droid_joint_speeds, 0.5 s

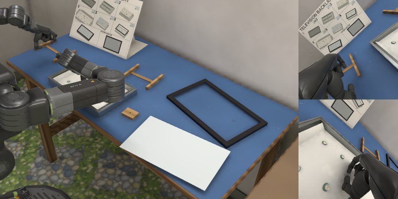R joints 90 16 -96 102 -135 86 -90, 500 11 12, -1 -6 -100, 100 0 -1, 2, tips 19 34 106, 20 57 108, 6 45 63, -10 43 56, -22 41 51. L joints 97 76 -88 119 64 -66 49, 484 327 104, 0 0 -100, -100 0 0, 30, tips 16 -15 107, 16 -79 108, 7 -43 74, -10 -41 66, -22 -39 60. Torso joints 213. Base. Camera -258 -1055 971, 57 53 -63, 68 -73 0

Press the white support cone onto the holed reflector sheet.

[-0.03, 0.00, -0.03, -0.02, -0.03, -0.03, 0.01, 1.00, 0.000, 0.000, 0.000, 0.000, 0.000, 0.000, 0.000, 0.000, 0.000, 0.000, 0.000, 0.000, 0.000, 0.000, 0.000, 0.00, 0.00, 0.00, -0.01, 0.00, 0.00, 0.00, 0.68, 0.000, 0.000, 0.000, 0.000, 0.000, 0.000, 0.000, 0.000, 0.000, 0.000, 0.000, 0.000, 0.000, 0.000, 0.000, 0.000, 0.000, 0.000, 0.000]
